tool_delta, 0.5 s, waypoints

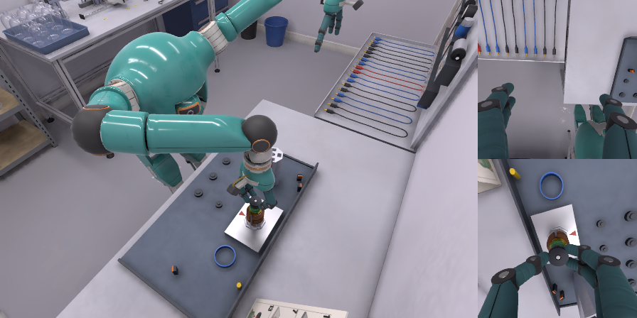R 31 592 371, 1 100 -1, -71 1 71, 22, tips 0 -20 144, 12 19 146, -12 19 146. L 287 427 906, 0 100 0, -55 0 -83, 126, tips 0 75 145, 12 -74 147, -12 -74 147. Base. Camera 728, -2 76 65, 100 2 0

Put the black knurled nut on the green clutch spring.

R502501502499501633485t500513495i500489497m500490498 L500500500 B500500500
